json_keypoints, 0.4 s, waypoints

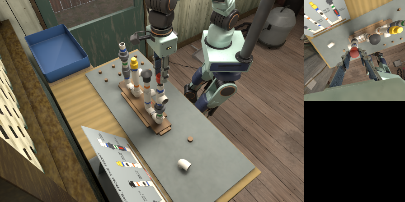R 351 444 367, -1 0 -100, 48 -88 -1, 33. Base. Camera 362 1001 926, 3 -61 -79, -100 -3 -1
{"arm": {"points": [352.8, 444.2, 487.0, 338.8, 467.6, 367.2, 364.1, 421.1, 366.8]}, "base": [0.0, 0.0, 0.000]}

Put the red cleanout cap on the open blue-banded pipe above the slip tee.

{"arm": {"points": [352.8, 444.5, 478.9, 347.2, 453.3, 358.9, 356.8, 435.7, 358.8]}, "base": [-0.4, 0.3, 0.000]}
